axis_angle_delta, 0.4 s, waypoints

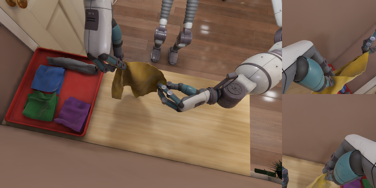R 775 -257 359, 6 30 -95, 98 -21 0, 0, tips 18 53 153, 30 61 154, 4 61 155. L 770 -106 213, -43 -89 -17, -89 45 -9, 0, tips 20 -52 153, 30 -64 155, 6 -62 154. Base. Camera 980 -177 765, -29 -1 -96, -14 99 3

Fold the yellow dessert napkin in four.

right position: 0.1 -0.4 -0.7; rotation: -0.33 0.07 0.94 3.9; thumb: 0.9 3.6 -1.7; index: -0.2 -2.4 -1.1; middle: 0.3 -1.2 -0.7
left position: 0.3 0.8 1.4; rotation: 0.95 -0.31 0.02 10.5; thumb: 0.6 -3.5 -1.7; index: -0.2 2.7 -1.3; middle: 0.1 1.1 -0.6
